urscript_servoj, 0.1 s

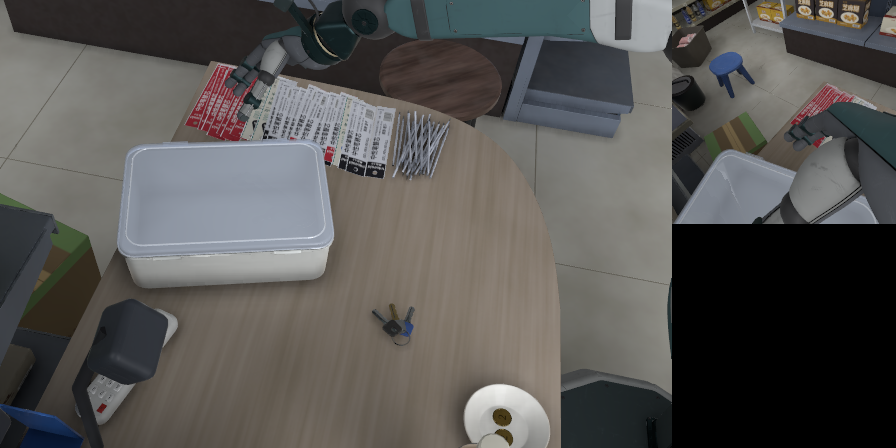R joints 9 35 74 29 80, 792 -82 218, 54 51 -67, 38 -86 -35, 96, tips 15 -12 123, 21 106 124, 4 106 125. Torso joints 485. Camera 556 653 871, 8 -64 -76, -98 -19 6
servoj([0.1606, 0.6083, 1.2879, 0.5128, 1.3918])
rq_move(0)
set_thumb([0.015, -0.012, 0.123])
set_index([0.021, 0.106, 0.124])
set_middle([0.004, 0.106, 0.125])
set_torso([0.485])

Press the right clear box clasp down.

halt
